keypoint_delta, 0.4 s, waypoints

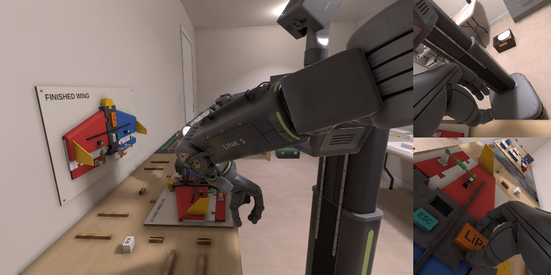R -99 376 827, -1 100 1, -8 1 -100, 28, tips 13 16 105, 20 56 105, 5 56 106, -9 36 47, -18 36 42. L 77 274 385, 0 100 0, -91 0 -42, 22, tips 13 -22 104, 20 -56 105, 6 -56 105, -8 -34 55, -18 -33 50. Base. Camera 426, -1 23 97, 100 3 0

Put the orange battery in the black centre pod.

R499501499501499505501500496t500497500i500503500m500503500r500499501l500500500 L500500500496500498504500502t500500500i500499500r500500500l500500500 B500500500
